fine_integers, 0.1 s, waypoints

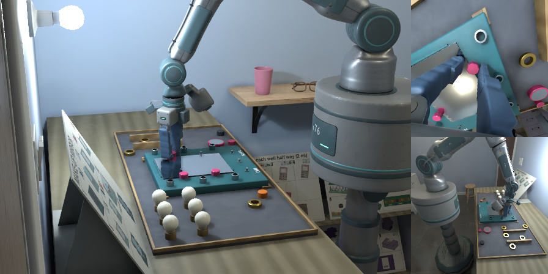R 568 -154 47, -2 -3 -100, -70 -71 4, 32. Base. Camera 948 1399 663, -28 -90 -34, -96 29 1
56793,-15359,4709,28742,-11722,-148,3229,0,0,0

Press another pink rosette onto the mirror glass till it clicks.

56670,-15424,5232,28864,-11736,-98,3229,-4,1,1
